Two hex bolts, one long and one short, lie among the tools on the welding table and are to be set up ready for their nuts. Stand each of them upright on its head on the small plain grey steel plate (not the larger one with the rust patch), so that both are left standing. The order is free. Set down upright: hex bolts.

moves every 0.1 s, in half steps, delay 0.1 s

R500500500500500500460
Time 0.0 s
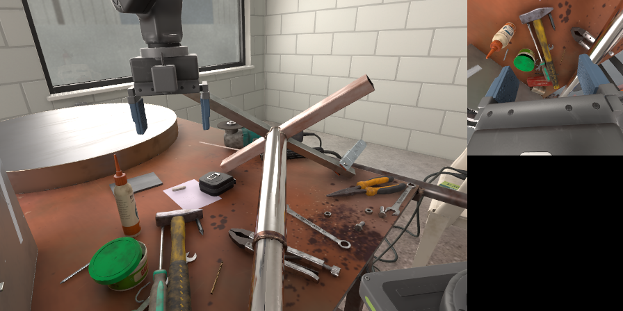C524 R472537359500600500599500511094

R511504498498502502460
R525510495493508505460
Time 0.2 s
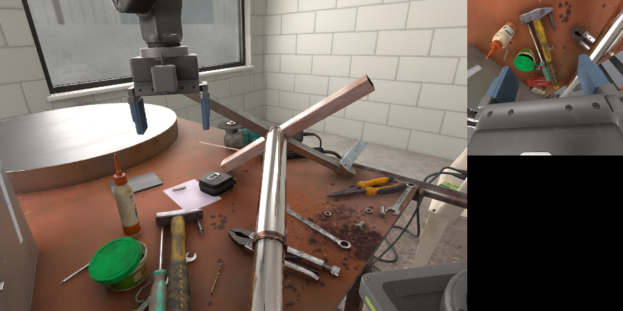C524 R472537359500600500599500511094

R545518490489512506460
R558524487484516507460
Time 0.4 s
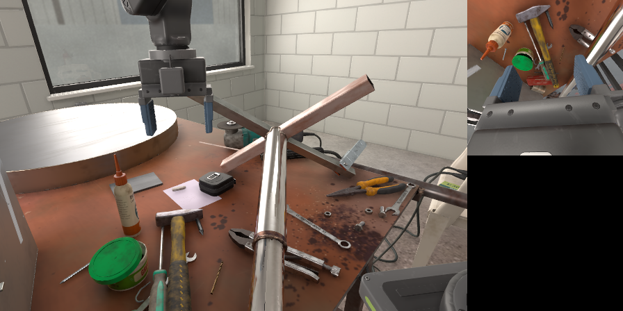C524 R476538358498600497600503507079

R570528483482520509460
R579530480480524510461
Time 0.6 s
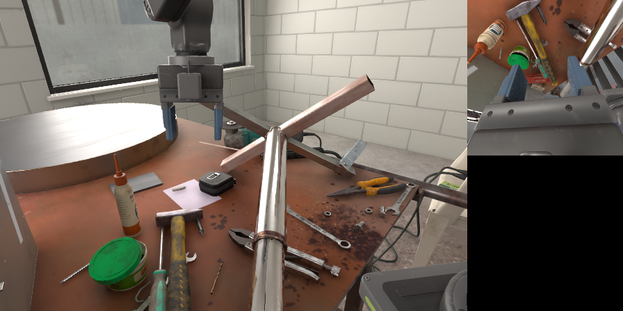C524 R482541356494599491600506501061

R584534477479524512500
R586534476479524512500
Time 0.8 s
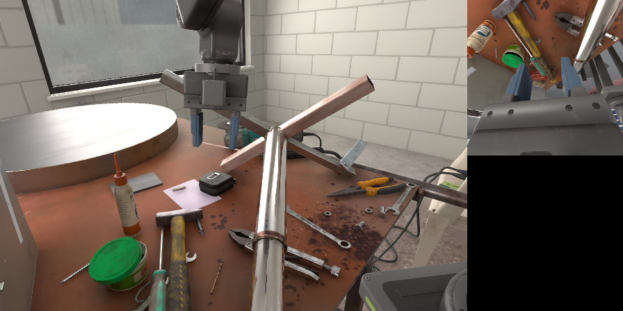C524 R491544354489598484599509491043

R586534476479526512500
R586534474479526512500
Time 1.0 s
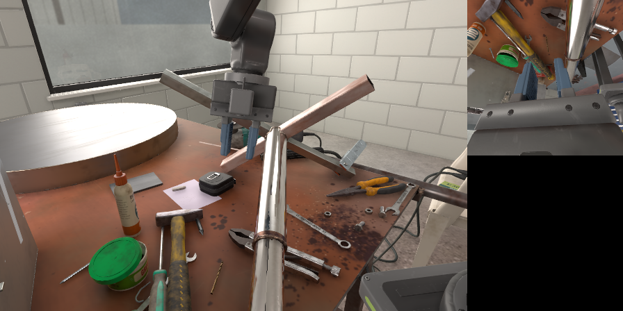C524 R500548352483596478597513481027

R584536473480526510500
R583536473482526511500
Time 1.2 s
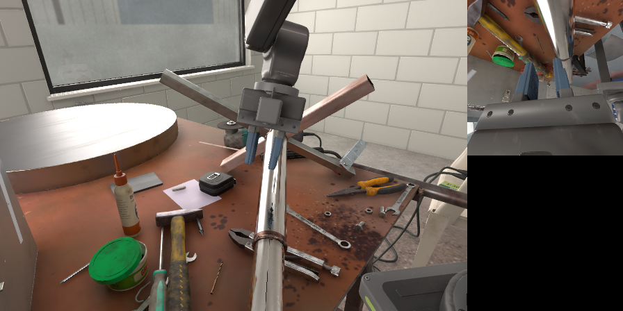C524 R510552349476593473594516471027

R583538471482526511500
R583538471480526510500
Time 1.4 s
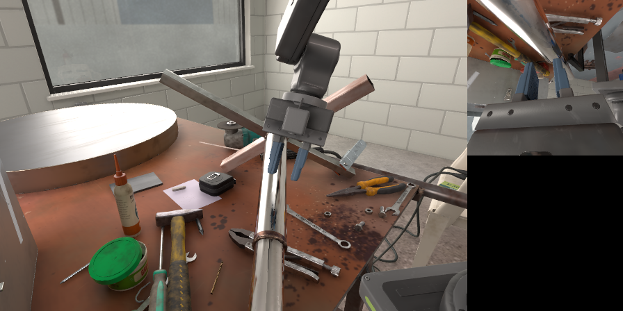C524 R518555346469590470590518460027

R581540473480526510500
R578540474481526513500
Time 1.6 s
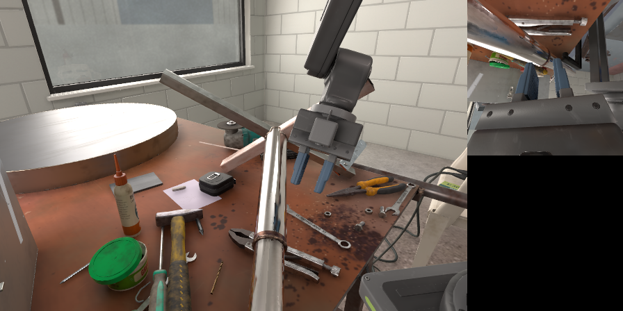C524 R527560343462586466585518450027

R577542480481526513500
R576542484479526512500
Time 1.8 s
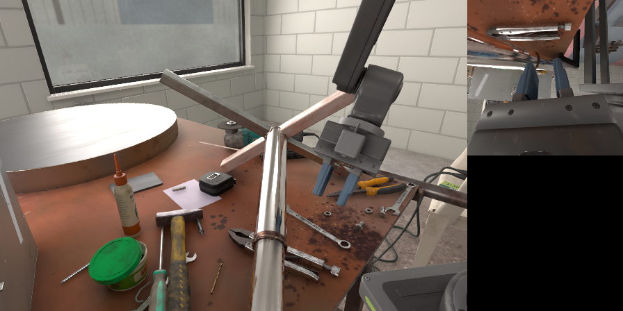C524 R538565340453581464577518439027

R571540499479526512500
R568538519478524510500
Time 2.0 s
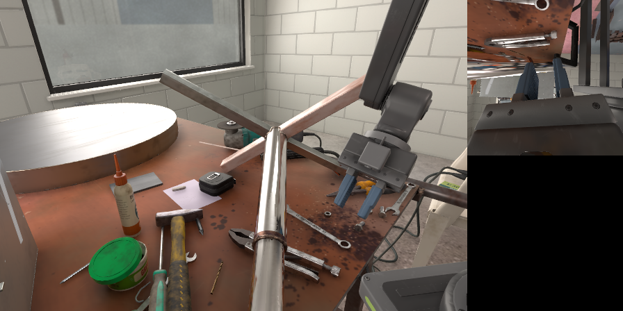C524 R543568339447576463572517432027

R560534540476522510500
R546532556476520510500
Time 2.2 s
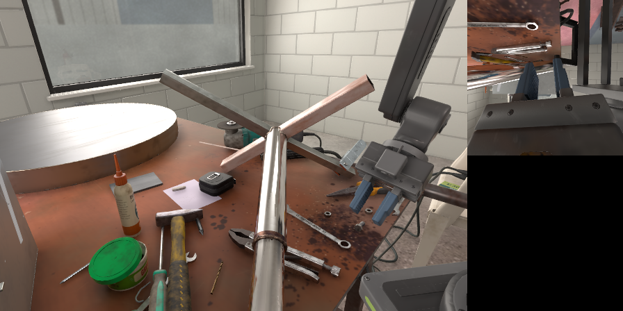C524 R550572342441571462565514425027

R531528561476514508500
R515526558479510504500
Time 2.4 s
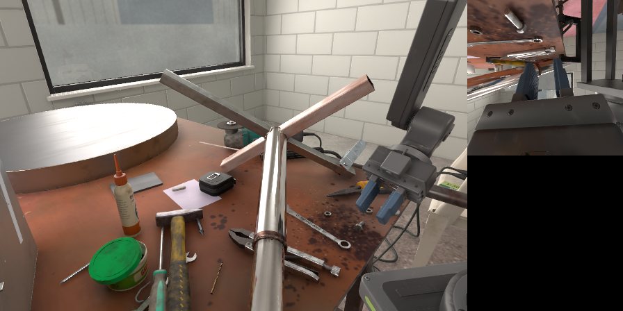C524 R555576348435565460559509420027

R506522546483506503500
R500516533487504502500
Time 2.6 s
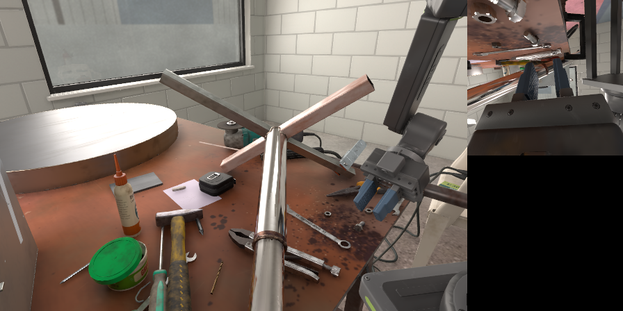C524 R556578354433561457556504417027

R499510518
R499504508
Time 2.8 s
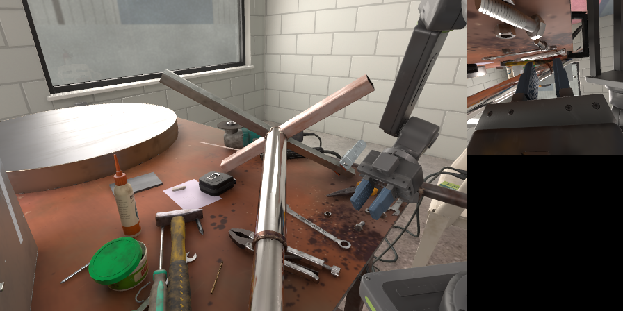C524 R556580357433559455555500417027

R500502502500500500500
hold
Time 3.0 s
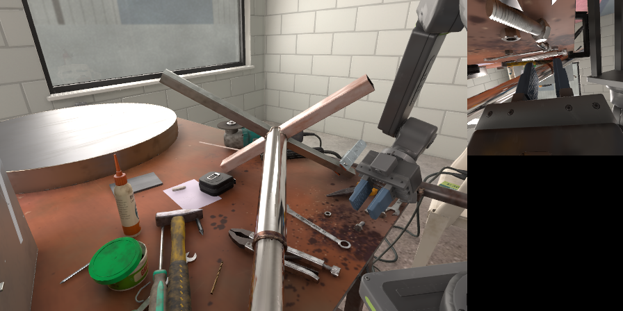C524 R556580357433559455555500417027

hold
R500508500
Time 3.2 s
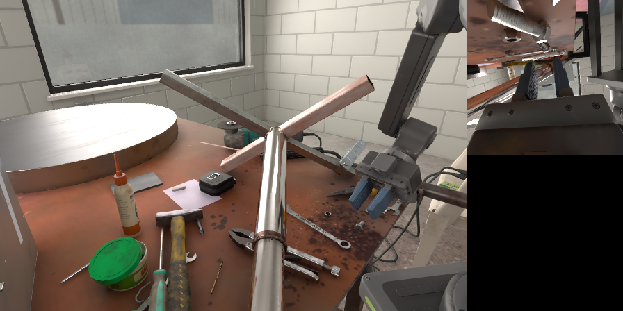C524 R556580357433559455555500417027

R500520500
R500526502
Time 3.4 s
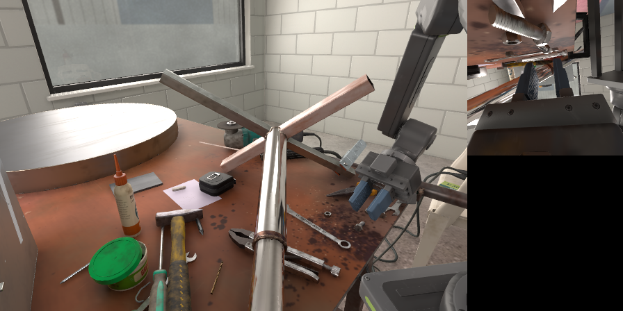C524 R556582357433559455555500417027

R500522502
R500518500
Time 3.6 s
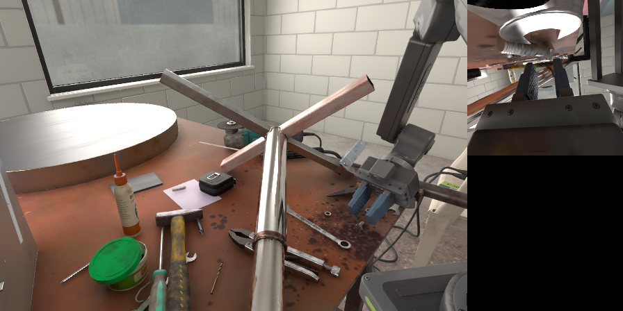C524 R556584358433559455555500417027

R500514500
R500508500
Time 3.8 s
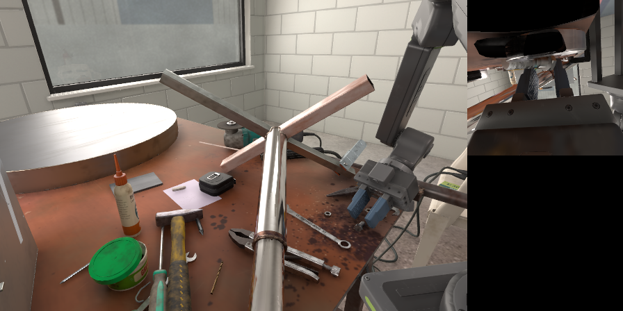C524 R556586358433559455556500417027

hold
hold
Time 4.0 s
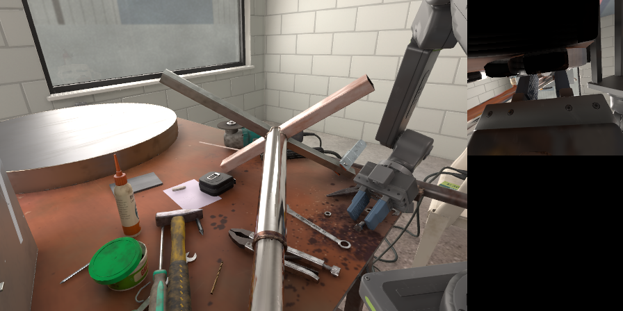C524 R556586358433559455555500417027

R500502500500502500473
hold
hold
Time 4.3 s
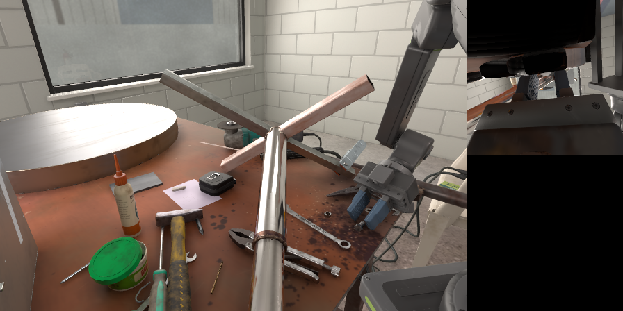C524 R556586358432559456555500416027

hold
hold
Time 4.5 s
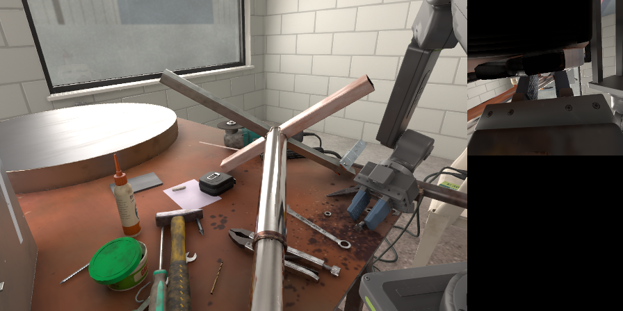C524 R556586358432558456555500416025

hold
hold
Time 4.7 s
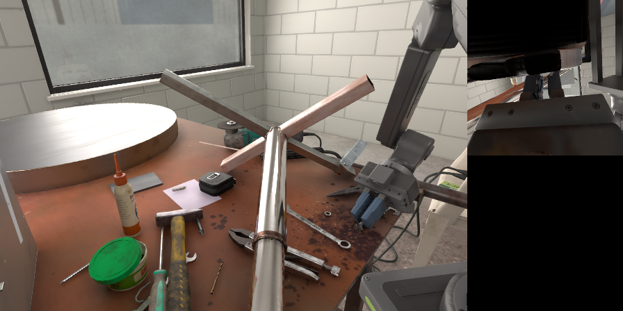C524 R556586358432559456555500416007

hold
R500498500
R498482500
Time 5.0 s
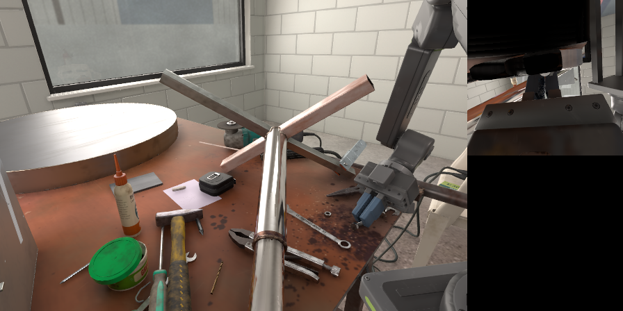C524 R556586358432559456555500416006

R502466502
R517460519502500500500
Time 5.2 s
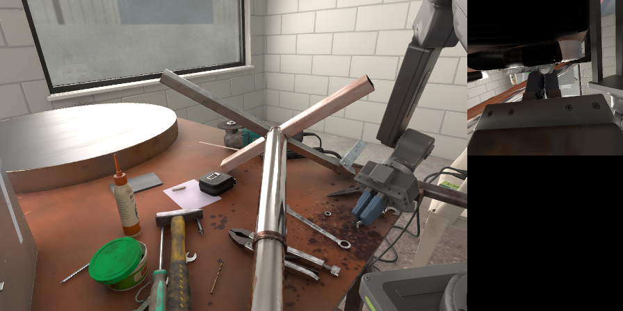C524 R556585358432559456555500416006

R531462542504500501500
R540470569508502501500
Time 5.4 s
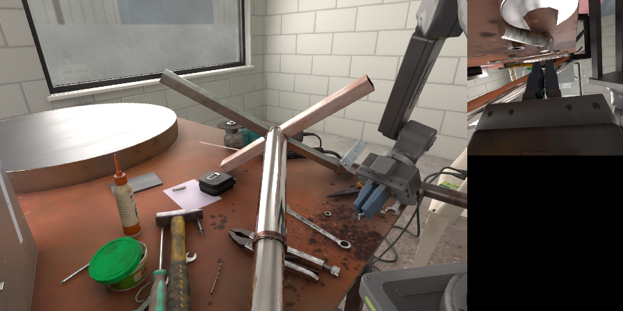C524 R557581359432559456555501416006

R544478588510502500500
R542482598511500498500
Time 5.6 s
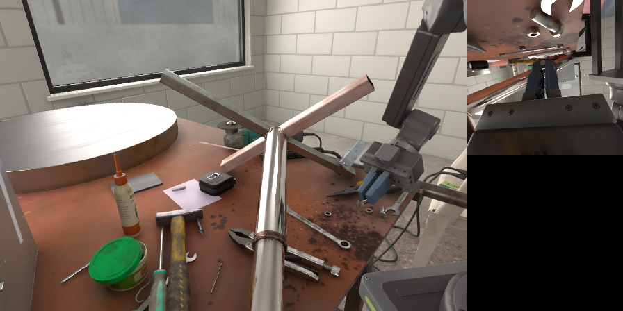C524 R561577366432560458554503416006

R533478602513500496500
R519470603515500497500
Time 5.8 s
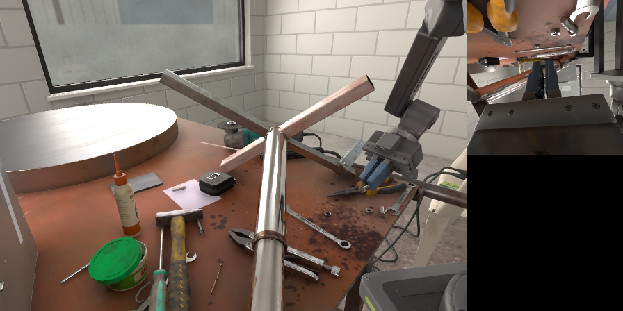C524 R566575377432562460554506416006

R501460602515498495500
R478450594518496491500
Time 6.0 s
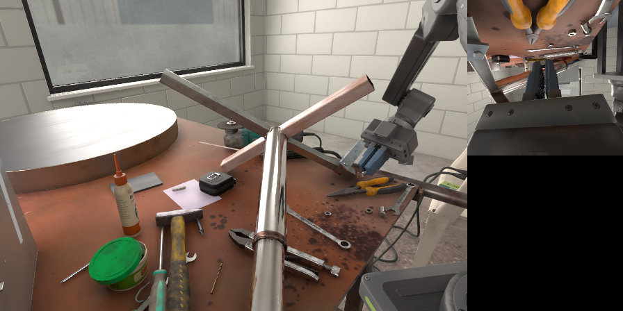C524 R569572388433565464555510417006

R458442582518496489500
R440440568521496488500
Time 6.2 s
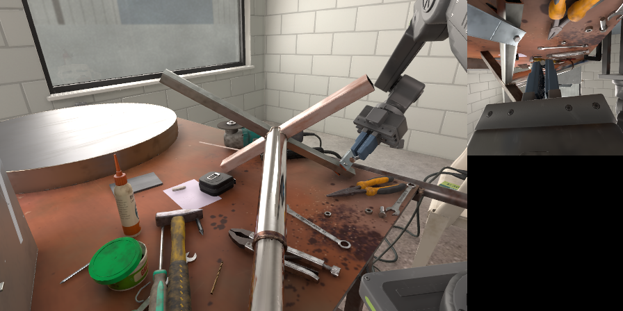C524 R567567398436569466556513418006

R428444559521494488500
R419446552521494488500
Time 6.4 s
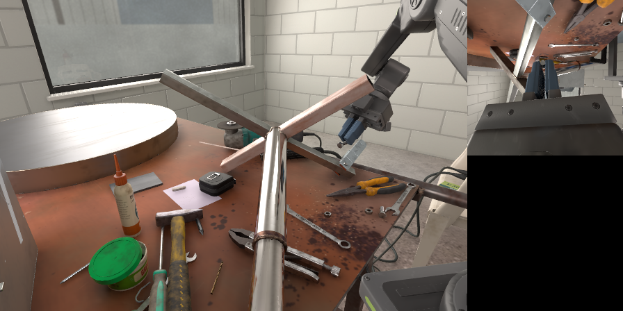C524 R561561405439574471558516420006

R414450545521494488500
R411452538521494488500
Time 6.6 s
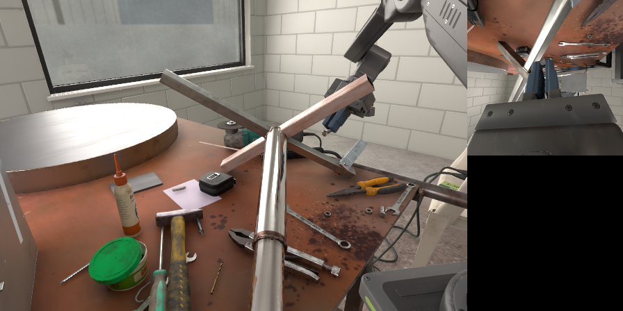C524 R550553412445580476562520424006

R408454535520494490500
R407454531520494490500
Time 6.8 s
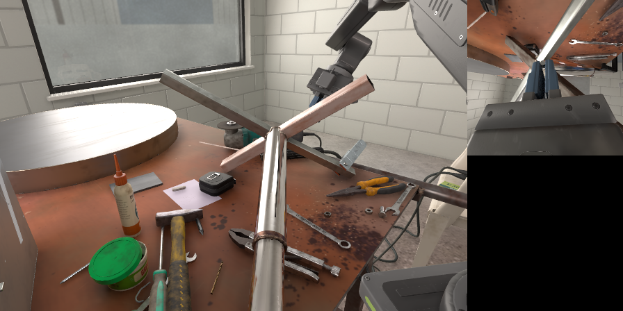C524 R543550415448583480564522426006

R405454527521494488500
R404456524521494488500
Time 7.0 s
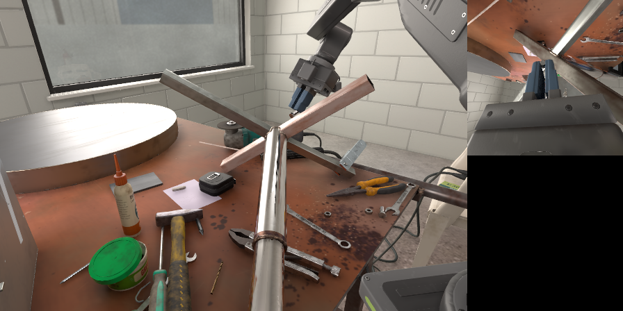C524 R533545418452586485566525429006

R402456522522494490500
R403458518522494490500
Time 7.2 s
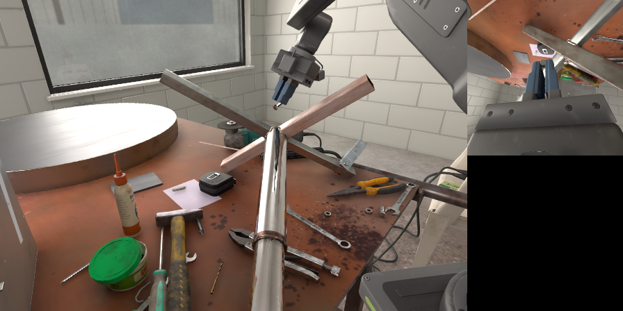C524 R523540421456589491569527433006

R401456516523494488500
R400458513523494488500
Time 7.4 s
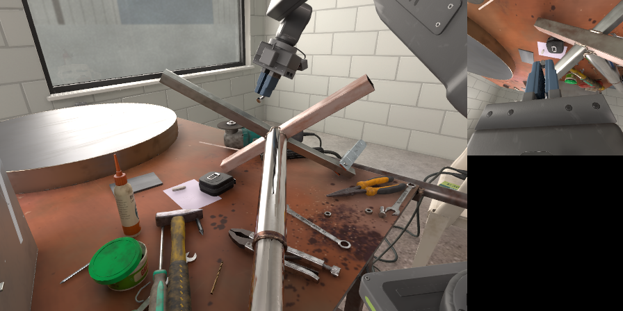C524 R510534423461592499572530438006

R400458511522494490500
R401460508524494490500
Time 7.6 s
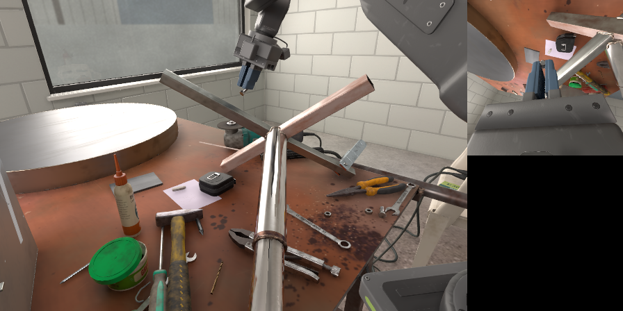C524 R499530424465594506575532442006

R399460505525494488500
R398462501525494488500
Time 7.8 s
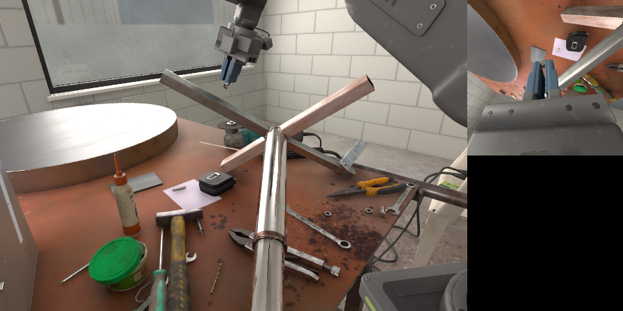C524 R491526425467594511577533445006

R399466497525494488500
R398470491527494489500
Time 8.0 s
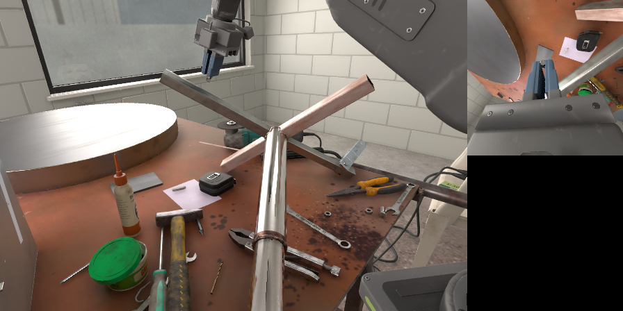C524 R480522425471594519580534450006

R397474484527494489500
R399484477525492488500
